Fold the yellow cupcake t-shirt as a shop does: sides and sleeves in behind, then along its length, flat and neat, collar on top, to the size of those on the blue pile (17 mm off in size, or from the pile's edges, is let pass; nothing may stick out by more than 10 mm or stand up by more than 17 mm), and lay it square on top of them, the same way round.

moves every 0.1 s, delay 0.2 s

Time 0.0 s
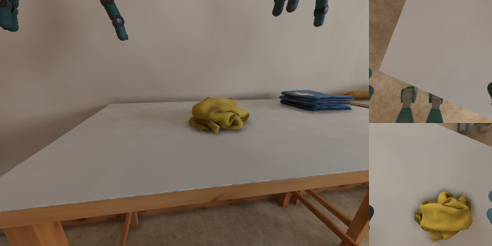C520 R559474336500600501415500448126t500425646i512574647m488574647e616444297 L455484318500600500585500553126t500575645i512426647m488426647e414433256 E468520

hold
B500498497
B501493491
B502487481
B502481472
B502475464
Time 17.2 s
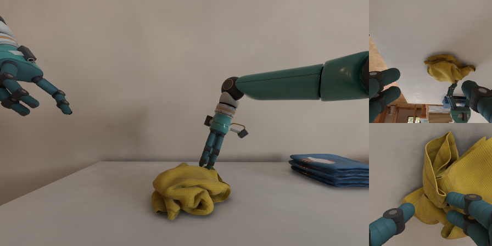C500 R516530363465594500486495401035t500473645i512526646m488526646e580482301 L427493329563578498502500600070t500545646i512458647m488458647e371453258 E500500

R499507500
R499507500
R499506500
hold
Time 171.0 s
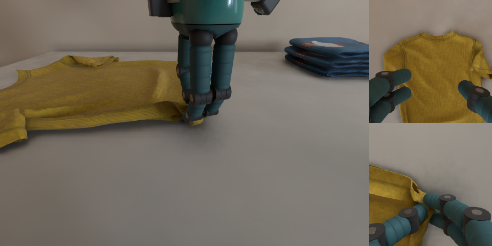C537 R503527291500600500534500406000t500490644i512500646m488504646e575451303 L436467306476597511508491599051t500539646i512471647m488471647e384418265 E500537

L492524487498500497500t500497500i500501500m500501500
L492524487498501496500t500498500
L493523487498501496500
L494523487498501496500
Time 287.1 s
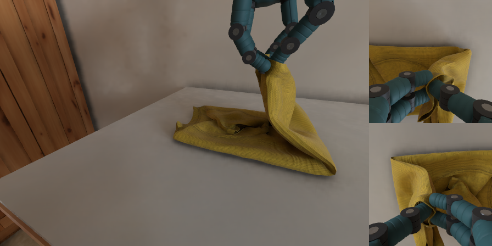C526 R527503302520598510410514541000t500493644i512507646m488506646e579422263 L540503331511599490590486459000t500506644i512494645m488494645e461458326 E524526

hold
hold
hold
hold
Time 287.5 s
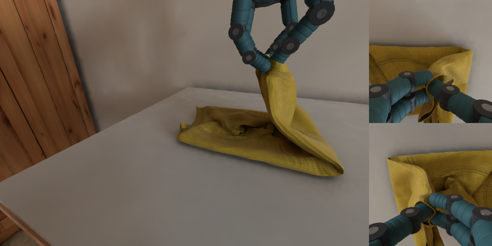C526 R527503302520598510410514541000t500493644i512507646m488506646e579422263 L540503331510599490590486459000t500506644i512494645m488494645e461458326 E524526

hold
hold
hold
R496500500499500498500 L497500501499500498500
R492501501498500496500 L494501503498500496500
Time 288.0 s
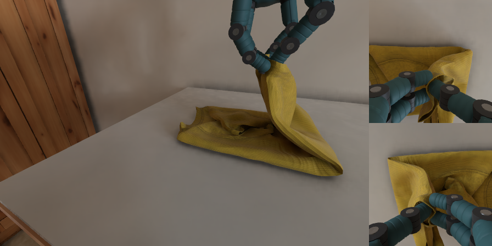C526 R527503302520598510410514541000t500493644i512507646m488506646e579422263 L540503331510599490590486459000t500506644i512494645m488494645e461458326 E524526

R490502502498500495500 L492502504498500495500
R489503502497500494500 L491503505497500494500
R488504502497500493500 L491504505496500493500
R487505502497500492500 L489506505496500492500
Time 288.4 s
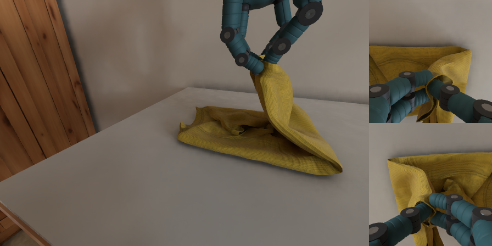C526 R525503302524597508411519541000t500492644i512507646m488506646e574422266 L538504332515598488589481459000t500506644i512494645m488494645e457460327 E524526

R486506502496500492500 L488507505496500492500
R486507502496500492500 L488507506496500492500
R487509503496500492500 L489508506496500491500
R487510504496499491500 L488509506496500491500
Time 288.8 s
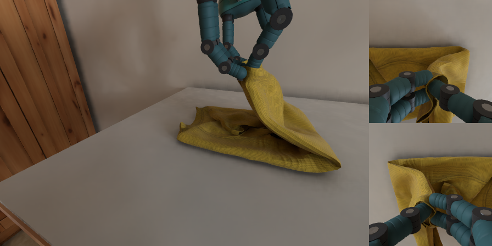C526 R519505303535594503414531539000t500492644i512507646m488506646e562425270 L533506334526595482587469461000t500506644i512494645m488494645e447465328 E524526

R487511504497499491500 L488511506496500491500
R487512504497500492500 L489512506496500491500
R488513504496500492500e470516503 L489514506497500492500
R489514504496500493500e470518503 L490515505497500493500
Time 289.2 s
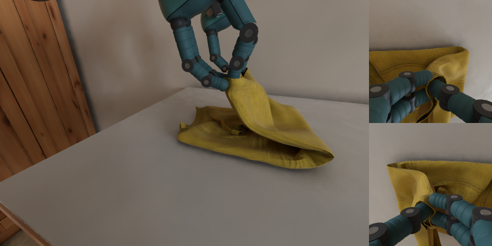C526 R514509304547588498418545537000t500492644i512507646m488506646e549430273 L528510336538589477582455463000t500506644i512494645m488494645e436470328 E524526

R490514503497500493500e474519502 L491515505497500493500
R491515503498500494500e477519501 L491514505497500493500
R492514503498500495500e480518500 L492513504497500494500
R494511502498500495500e482516500 L494510503498500495500
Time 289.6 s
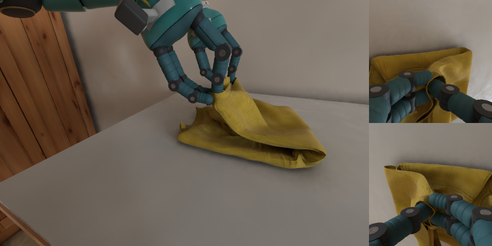C526 R509515306557582493424556534000t500492644i512507646m488506646e536439275 L524516338548583473576445465000t500506644i512494645m488494645e428477326 E524526

R497506501 L497507501
L499502501
hold
R500500500
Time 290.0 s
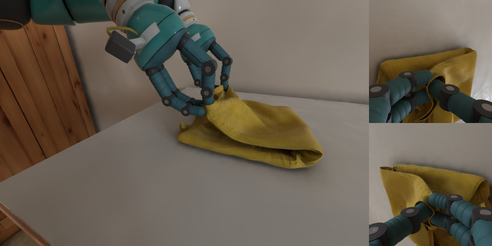C526 R507520307562578491428562533000t500492644i512506646m488506646e529445275 L522521339554579470572438467000t500506644i512494645m488494645e424481324 E524526

hold
hold
R496505502 L497504501
R492510504 L493509503
R491511504499500498500 L491511504499500499500
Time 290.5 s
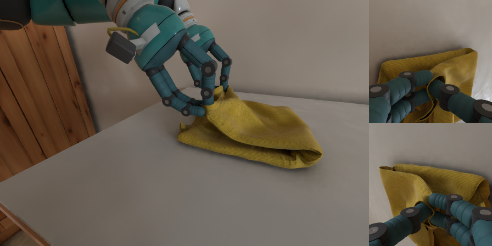C526 R507520307562578491428561533000t500492644i512506646m488506646e529445275 L522521340554579470572438467000t500506644i512494645m488494645e424481324 E524526

R492510504499500497500 L493511504498500497500
R494510503498500495500t500505498i500497499 L494510503497500495500
R496509502497499494500t500504498 L495509502497499494500
R496508502497499493500t500505498m500496499 L496507502497499493500
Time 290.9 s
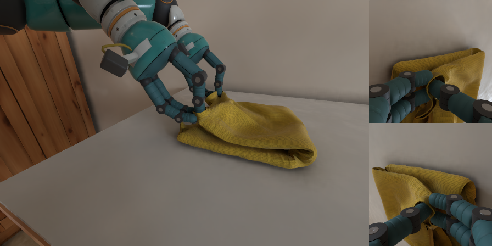C526 R504524308564576490430563532000t500492644i512506646m488506646e523452274 L519525341555577469570437468000t500506644i512494645m488494645e421483323 E524526

R497506501497500493500 L497505502497500493500
R498503501498500494500 L499503501497500494500
R499501500498500496500 L500502501498500496500
R500501500499500498500 L500501500499500498500
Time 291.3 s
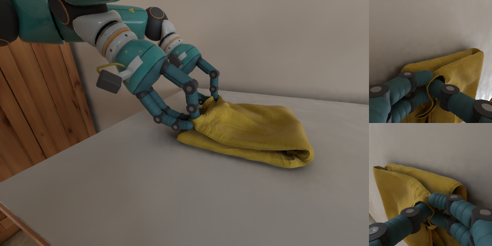C526 R502527309571569487436571529000t500492644i512506646m488506646e514462271 L517528342563570466564429471000t500506644i512494645m488494645e418488321 E524526

hold
hold
hold
R499500500t500504498i500498499m500497498e501504501 Lt500491495i500507497m500507497
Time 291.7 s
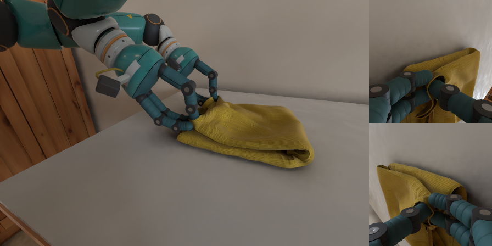C526 R502528309574566486439574528000t500492645i512506646m488506646e511466269 L517528342565567464561426473000t500506644i512494645m488494645e418489320 E524526

Rt500499500i500502500m500501500e501505502 Lt500498498i500501499m500501499
Rt500494501i500506501m500506501 L499500500t500506501i500494501m500494501
Rt500493501i500508501m500508501 Lt500508502i500492502m500492502
R500499500t500494501i500506501 L500499500t500509502i500492501m500491502
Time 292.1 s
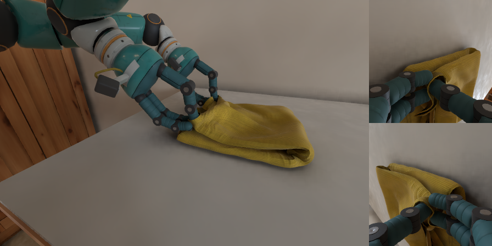C526 R502528309574566486439574528000t500492645i512507645m488507646e512467269 L517528342565567465561426473000t500507644i512494645m488494645e418489320 E524526

Lt500505501i500495501m500495501
Li500498500m500498500
hold
hold
L499500500
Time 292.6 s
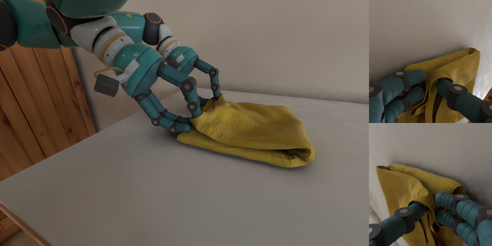C526 R502527309574566486439574528012t500485646i512514647m488514647e512466270 L517528342565567465561426473013t500516645i512486647m488486647e417489320 E524526

R499499501e499506500
L499499501
L499499501
hold
R499499500
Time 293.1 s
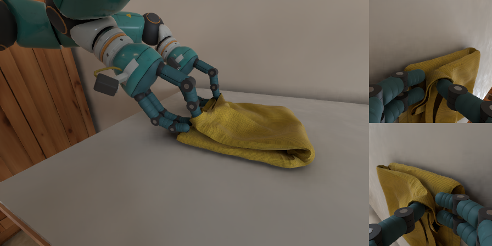C526 R501527309574566486439574528012t500485646i512514647m488514647e512468269 L516528342565567465561426473013t500516645i512486647m488486647e417489320 E524526

hold
hold
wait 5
R498499501501500502500 L498498501501500502500
R496497502502500504500 L497496501502500504500
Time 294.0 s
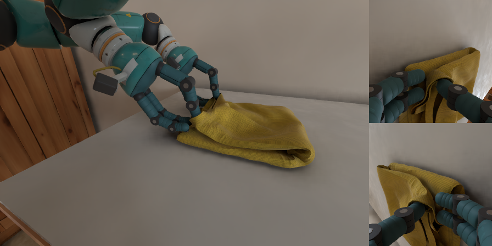C526 R501527309574566486439574528012t500485646i512514647m488514647e512468269 L516528342565567465561426473013t500516645i512486647m488486647e417489320 E524526

R496495502502500506500 L496494502503500506500
R495494502503500507500t500498500i500502500m500502500 L496494502504500507500t500502500i500498500m500498500
R495492503503500507500 L495493502504501508500
R495491503503500508500i500502500 L494492502504501508500t500501500
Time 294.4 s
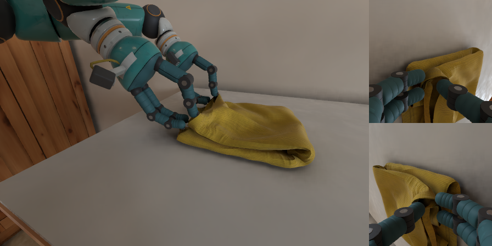C526 R500526310569571488434569530012t500485646i512514647m488514647e514465271 L515526343561572467566431470013t500516645i512486647m488486647e417486321 E524526

R495490502504500509500 L494491503504500508500
R494490502504500509500 L495490503504500509500
R494491502504500509500 L495490502504500509500
R495491503504500508500 L495490502504500509500
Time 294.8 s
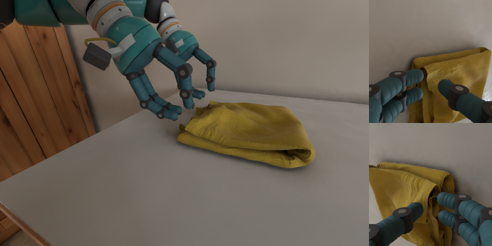C526 R497522311560580492426559533016t500483646i512516647m488516647e520457274 L512523344551581471574441466016t500517645i512484647m488484647e418481322 E524526

R496490503503500508500 L496490502503500508500
R497491502503500507500 L496491502503500507500
R497492501503501506500 L496492501503500506500
R497493501502500505500 L497493501502500505500
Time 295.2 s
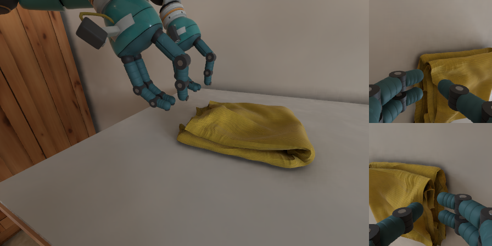C526 R494518313549587497419547536016t500483646i512516647m488516647e527452275 L510519345540588476580453463016t500517645i512484647m488484647e421475324 E524526

R498496501501500503500 L498496501501500503500
hold
hold
hold
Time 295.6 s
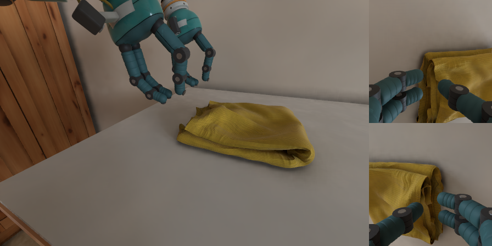C526 R493516313544590499417541537016t500483646i512516647m488516647e531448276 L508516345535591478583459462016t500517645i512484647m488484647e422472325 E524526

hold
R501500499
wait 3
R505500498t500506500i500495500m500494500 L502500497t500495500i500505500m500505500
R509499496499500499500 L503499494499500499500
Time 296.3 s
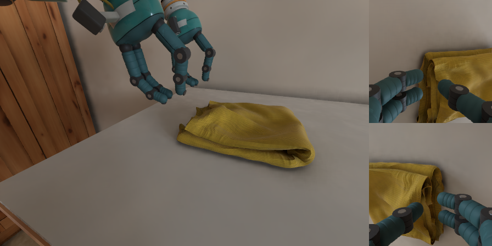C526 R494516313544590499417541537016t500483646i512516647m488516647e531448276 L508516345535591478583459462016t500517645i512484647m488484647e422472325 E524526

R512498495498500498500t500506500i500495500 L504498493499500497500t500495500i500505500m500505500
R513498495t500506500i500495500m500494500e509492501 L504498492499500497500t500495500i500505500m500505500
R513498494499500498500t500506500i500495500m500494500e511491500 L504498491499500497500t500495500i500505500m500505500
R515498494499501498500i500495500m500494500 L505497491498500497500t500495500i500505500m500505500
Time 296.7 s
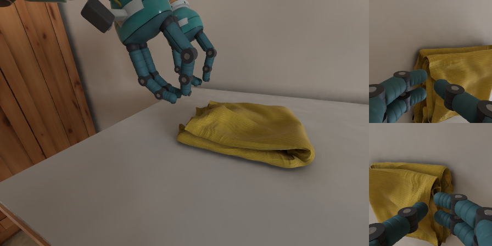C526 R498515311546589498418543537005t500489646i512511647m488511647e534448277 L510516343538590477582456463006t500512645i512489647m488489647e422472324 E524526

R516499493498501498500t500502499i500499499m500498499 L505499491498500497500t500497500i500503500m500503500
R517498493498500497500t500505497i500496498m500495498 L505498490498500496500t500496498i500504498m500504498
R517499492498500497500t500510495i500492497m500492496 L505499489498500496500t500491496i500508497m500508497
R518499492498501497500t500515493i500489496m500488495 L505499489499500496500t500486493i500511495m500511495
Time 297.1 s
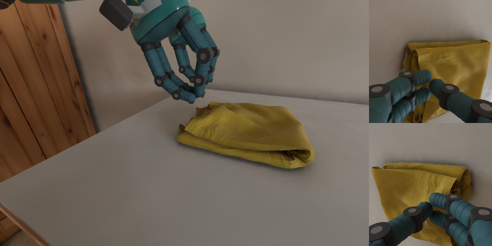C526 R504515308548587496419546536000t500494645i512507646m488506647e540445277 L512515339542587475580452464000t500507645i512493647m488493647e420473324 E524526

R519499493498501497500t500511495i500492497m500491496 L505500489498500496500t500490495i500508496m500508496
R519500492498500497500t500503499i500498499m500497499e511491499 L505500488498500496500t500497499i500502499m500502499
R520500492497500497500t500501500i500499500m500499500e508485496 L506500488498500496500t500501500i500500501m500500501e498501499
R520499492498501497500t500500499i500501500m500499500e510488497 L505500488498500496500
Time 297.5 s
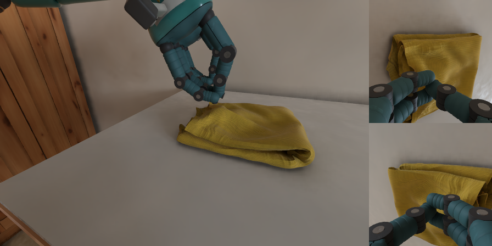C526 R512514305552585493422551536000t500498644i512504646m488503646e546444278 L514515334547584473577446465000t500503644i512497645m488497645e418475323 E524526

R521501491498501497500t500501500i500499500e513495499 L505502487499499496500t500499500i500501500m500501500
R522500492497501497500t500501499m500499499e515497499 L506502486500499496500
R523501491497501498500t500502499m500498499e516497499 L507504485500499497500
R525503491497501498500t500502499 L506505485500499497500i500502499
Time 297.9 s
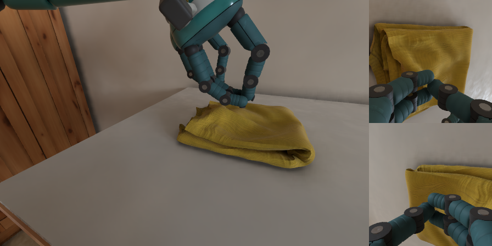C526 R522514301556582490424556534000t500496645i512505646m488504647e551439277 L517515328552581472574441467000t500505645i512496646m488496646e417476322 E524526

R527504491497501498500 L505508486500499497500t500498499m500502499
R526505491497501498500 L504509488500499497500
R524506492498501498500 L503509492500499497500
R521507493498501498500 L502509496500499498500
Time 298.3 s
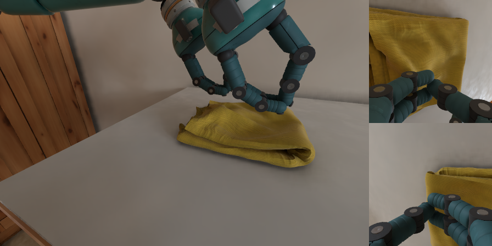C526 R533515297558580486426559533000t500496645i512505646m488504646e560438276 L520517322556578473571438468000t500505645i512496646m488496646e415478322 E524526

R516507495497502498500 L501509498
R512508497497502498500 L500510499
R507509498498501498500 L500511500
R504510499 L500511500
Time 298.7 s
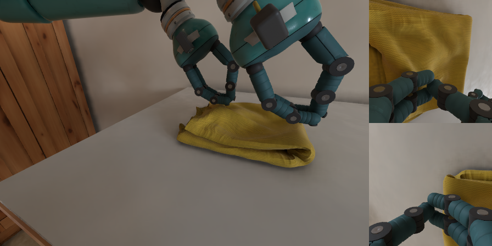C526 R541518294560578481429563532000t500496645i512505646m488504646e566439275 L520521320558577473570436468000t500505645i512496646m488496646e414480321 E524526

R502512499e497504502 L500511500t500493497i500505498m500505498
R501514499 L500512500t500488494i500510496m500509496
R500515500 L500511500t500487493i500511495m500510495
R500516500t500505498i500497498m500496498 L500510500m500510495
